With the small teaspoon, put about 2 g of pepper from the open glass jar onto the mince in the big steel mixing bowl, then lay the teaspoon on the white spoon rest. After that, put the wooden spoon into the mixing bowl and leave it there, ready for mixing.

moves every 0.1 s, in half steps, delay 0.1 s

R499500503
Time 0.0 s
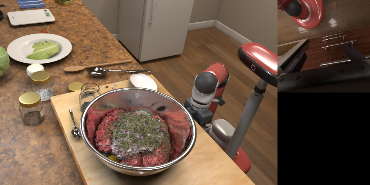C537 R569688441500600500546500411110e606667511

R501496502
R501484502e500484500
R500468500e500468500
R498454501e499456498
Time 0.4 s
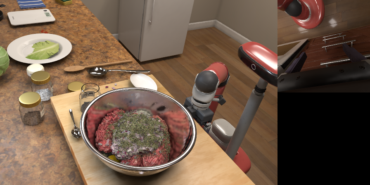C537 R569687441500600500546500411110e606666511

R498446501e496456495
R499446503e497456497
R501452502e499456498
R501458502e501456502
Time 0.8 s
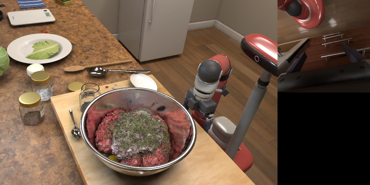C537 R569675441500600500546500411110e605657510

R501456502e500456500
R499456503e500456500
R499456503e500456500
R498458501e500456500
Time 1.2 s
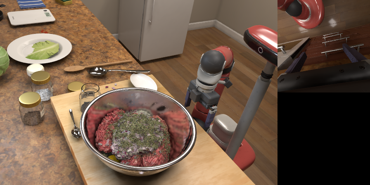C537 R569666441500600500546500411110e605648510

R500456500e500456500
R501462502e503456501
R499472503e504462505
R499488503
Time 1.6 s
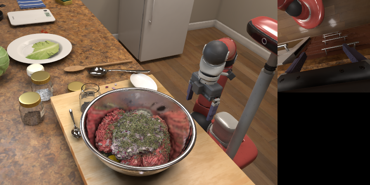C537 R569658441500600500546500411110e606639510

hold
hold
hold
hold
R497490499495492504500
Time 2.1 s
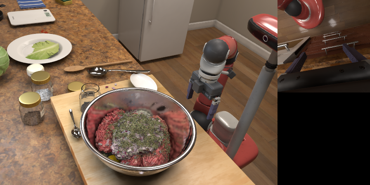C537 R569657441500600500546500411110e606636511

R495482498491484508500
R495474498488474512500
R493468494485470515497
R492466492483468516500
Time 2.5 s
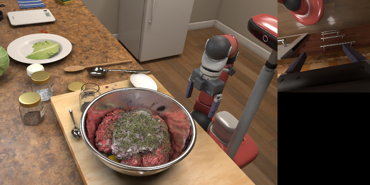C537 R569655441496600496553499415110e607637512

R493466494483468516496
R491466495485466515500
R487464495483466516500
R478464494481468517500
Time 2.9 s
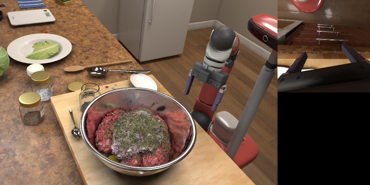C537 R567647439487597481574497432105e608637515

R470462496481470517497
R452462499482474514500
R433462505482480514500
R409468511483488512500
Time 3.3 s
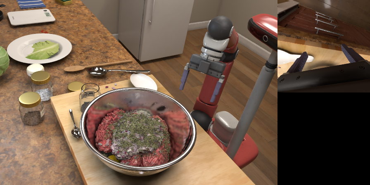C537 R561640438482592465587499450102e608637518

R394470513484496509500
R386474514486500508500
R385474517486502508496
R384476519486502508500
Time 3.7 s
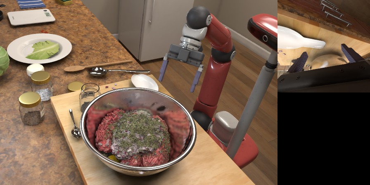C537 R541633440478586454589500455102e604637514

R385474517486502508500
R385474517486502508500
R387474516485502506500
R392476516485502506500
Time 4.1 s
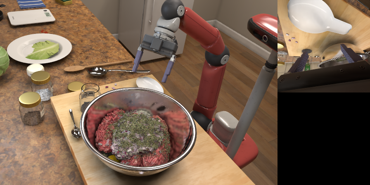C537 R517628443473580447589500454098e594636504

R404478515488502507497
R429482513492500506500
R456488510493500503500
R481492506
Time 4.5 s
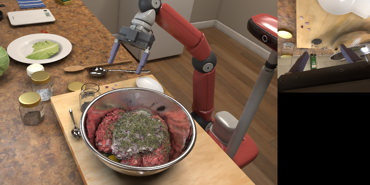C537 R499624446469575441589500454095e579639494

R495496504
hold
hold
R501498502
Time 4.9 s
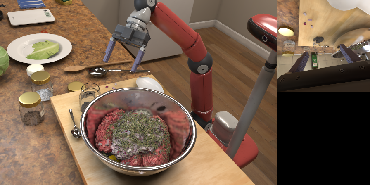C537 R495623447469573439589500454095e576639494

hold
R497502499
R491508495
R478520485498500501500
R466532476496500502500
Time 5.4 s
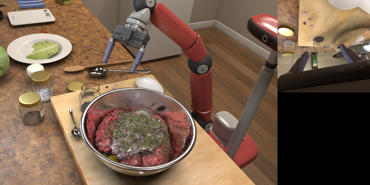C537 R494624446469573439589500454095e576640493

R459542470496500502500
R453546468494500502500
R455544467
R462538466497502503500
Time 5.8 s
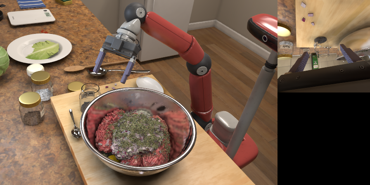C537 R486632440468571437589499454095e574640491

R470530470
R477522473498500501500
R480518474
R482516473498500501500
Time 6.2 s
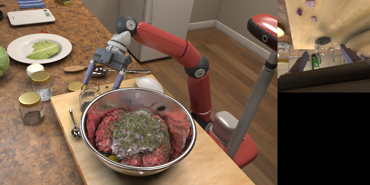C537 R478639433467570437589500454095e571642488

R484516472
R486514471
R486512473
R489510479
